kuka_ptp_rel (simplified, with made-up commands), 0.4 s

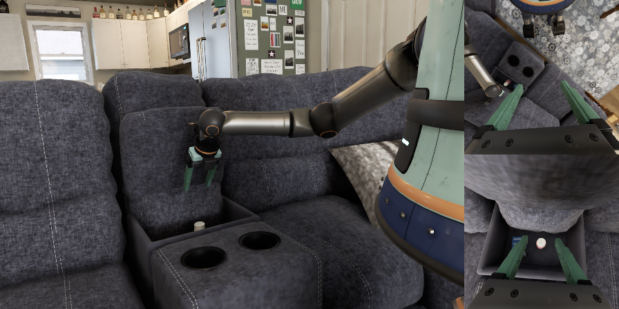R joints 50 38 -47 72 25 -80 -112, 608 -401 690, 40 -39 -83, -70 -71 0, 58. L joints 146 -13 -127 44 -20 104 -133, 409 -44 1104, 0 0 -100, 0 100 0, 80. Torso joints 189. Camera 232 457 959, 29 -94 -19, -96 -28 -5

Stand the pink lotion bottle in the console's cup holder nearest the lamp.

R: PTP_REL {A1 -2.94, A2 -4.34, A3 -0.91, A4 -12.17, A5 1.51, A6 9.47, A7 -2.07}
L: PTP_REL {A1 0.04, A2 0.03, A3 0.01, A4 0.08, A5 0.01, A6 -0.03, A7 0.01}
